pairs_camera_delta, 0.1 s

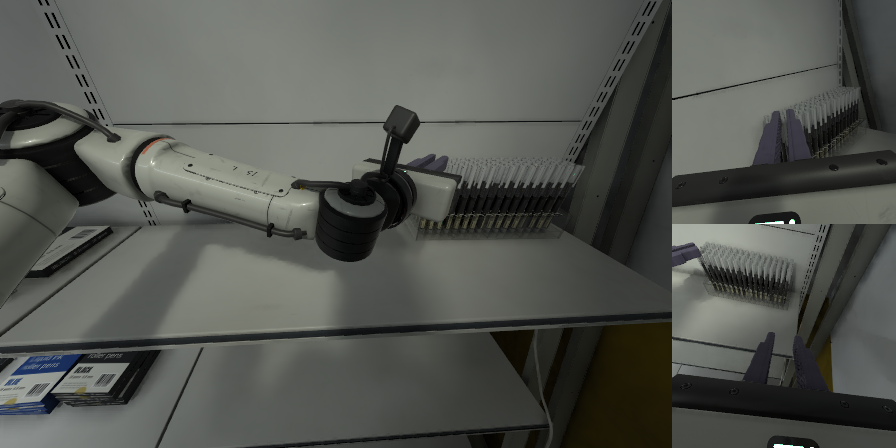R 470 -29 151, -6 20 98, 100 -4 7, 30. L 174 -106 392, 63 -40 67, 78 32 -54, 10. Base. Head 13 31. Camera 1366, 0 -86 -51

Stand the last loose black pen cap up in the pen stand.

R: position x=+0 y=+0 z=+0 | L: position x=+0 y=+0 z=+0 rotation rx=-0.2 ry=+0.1 rz=+0.0 grip=+15 | base forward=+0 left=+0 turn_left=+0.0
